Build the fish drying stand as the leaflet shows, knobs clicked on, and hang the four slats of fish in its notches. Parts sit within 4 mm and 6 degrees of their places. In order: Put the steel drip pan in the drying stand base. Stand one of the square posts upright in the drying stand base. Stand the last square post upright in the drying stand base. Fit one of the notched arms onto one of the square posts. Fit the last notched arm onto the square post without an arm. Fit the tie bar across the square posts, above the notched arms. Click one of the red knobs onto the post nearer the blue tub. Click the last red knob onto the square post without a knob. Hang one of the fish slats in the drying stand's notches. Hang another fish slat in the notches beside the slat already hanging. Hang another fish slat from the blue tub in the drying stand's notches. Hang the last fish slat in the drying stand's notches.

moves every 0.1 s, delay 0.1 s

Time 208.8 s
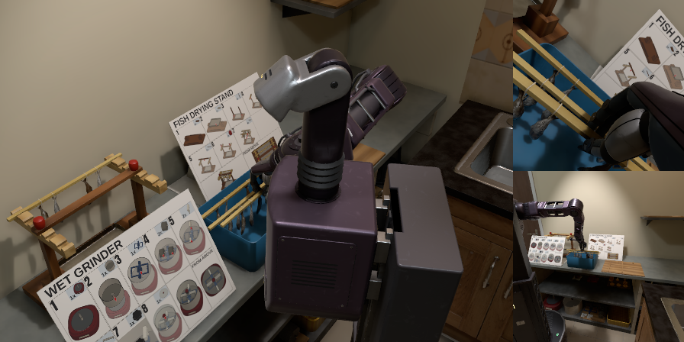C537 R506726535500600500421500562005t512530605i520548606m505548605r492534551l482533546e569634508

R498462499
R498471499r500501498l500501499
R499484499
hold
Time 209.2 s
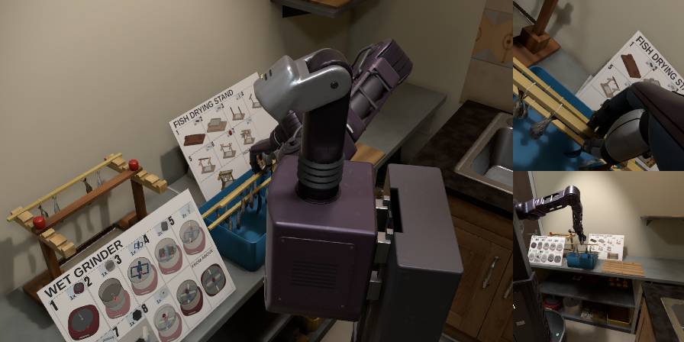C537 R505711534500600500421500562005t512530605i520548606m505548605r492534549l482533544e569619505

hold
hold
Rr500501499l500501499
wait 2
R500500499
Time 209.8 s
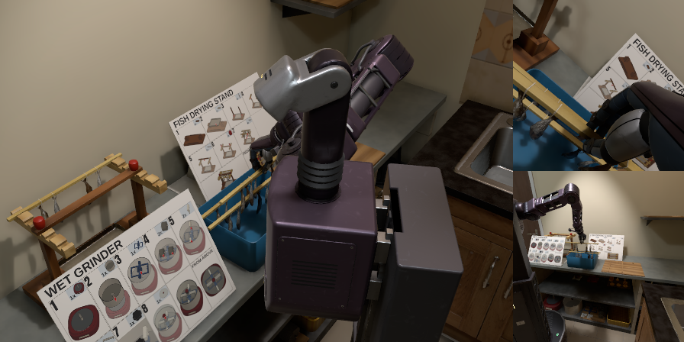C537 R506709534500600500421500562005t512530605i520548606m505548605r492536547l482535543e569618505

hold
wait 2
R489493504502502501500
R479485509504503503500
R468478515506505506500
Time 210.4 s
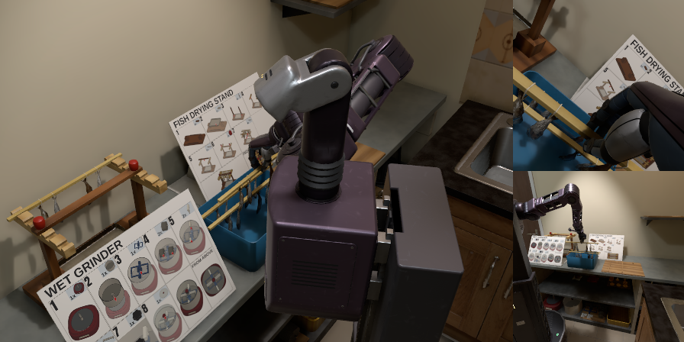C537 R503708536498600502422498563005t512530605i520548606m505548605r492536547l482535543e569618505

R461473519507506508500
R457469521508506509500
R456469520508506508500
R454468517507506506500
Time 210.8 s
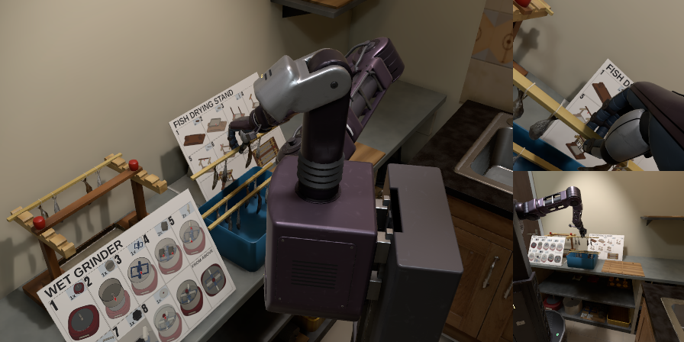C537 R485695545487598513429482568005t512530605i520548606m505548605r492536547l482535543e564622509

R453467512504504504500
R453466503499500499500
R452466494495498496500
R451468486492496493500e466510516
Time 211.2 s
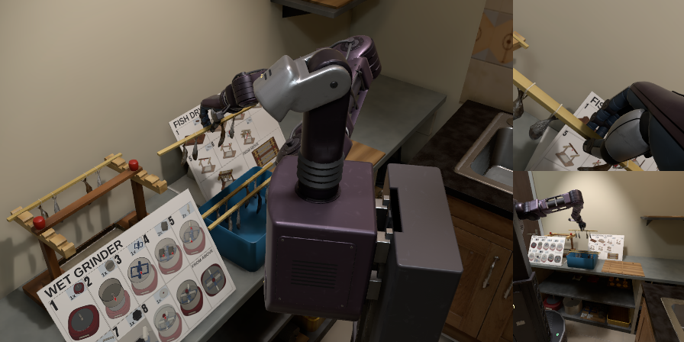C537 R469683548487598514431481570005t512530605i520548606m505548605r492536547l482535543e555622514

R451470481491494492500e461525518
R450474477491493492500
R452480476493495494500
R461486479495497496500
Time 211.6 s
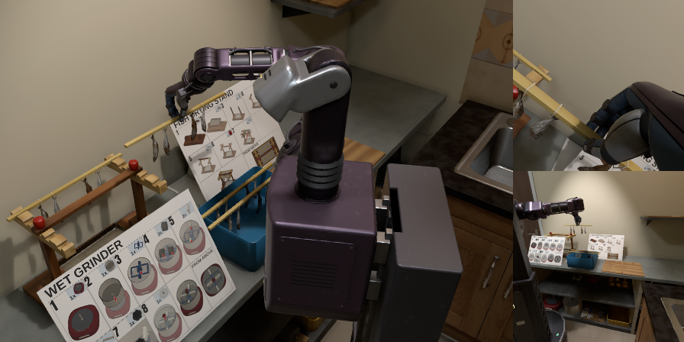C537 R447672539498600500424499565005t512530605i520548606m505548605r492536547l482535543e533636522

R473492484
R480495487e475516501
R481496488500500501500
R478496487499499501500
